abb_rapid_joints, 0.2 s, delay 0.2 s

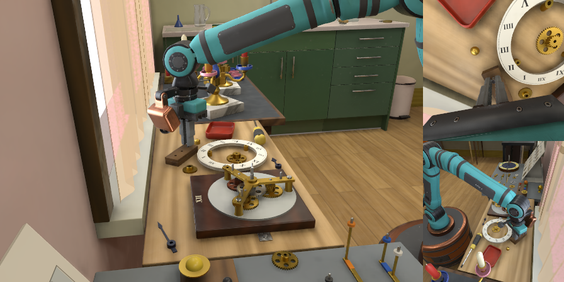R joints -4 21 90 0 69 -62, 848 53 40, 0 0 -100, -91 41 0, 9. Camera 548 897 417, 24 -89 -39, -97 -25 -3
MoveAbsJ [-3.8,21.1,89.5,0.1,69.1,-61.9], vmax, fine, tool0;
g_MoveTo 9.4;

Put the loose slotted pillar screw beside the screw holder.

MoveAbsJ [-3.8,21.2,89.8,0.0,68.8,-62.3], vmax, fine, tool0;
g_MoveTo 24.4;
